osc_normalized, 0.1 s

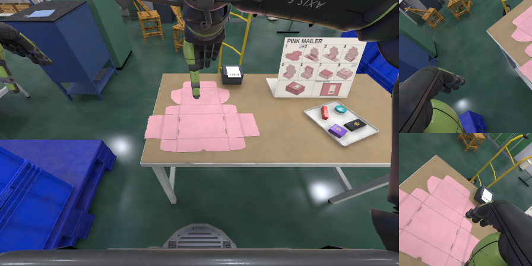R 427 8 1183, 0 0 -100, 100 0 0, 96, tips 15 -12 123, 21 106 124, 4 106 125, -13 107 122, -28 104 102. L 441 406 1185, 0 0 -100, -100 0 0, 96, tips 15 12 123, 21 -106 124, 4 -106 125, -13 -107 122, -28 -104 102. Base. Head 0 52. Camera 98 2 1393, 61 0 -79, 0 -100 0

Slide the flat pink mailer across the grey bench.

[0.000, 0.000, 0.000, 0.000, 0.000, 0.000, -1.00, 0.000, 0.000, 0.000, 0.000, 0.000, 0.000, 0.000, 0.000, 0.000, 0.000, 0.000, 0.000, 0.000, 0.000, 0.000, 0.000, 0.000, 0.000, 0.000, 0.000, 0.000, -0.74, 0.189, -0.187, -0.050, 0.006, -0.063, -0.032, 0.000, -0.062, -0.019, -0.006, -0.050, -0.019, -0.006, -0.013, -0.006, 0.000, 0.000, 0.000, 0.000, 0.000]
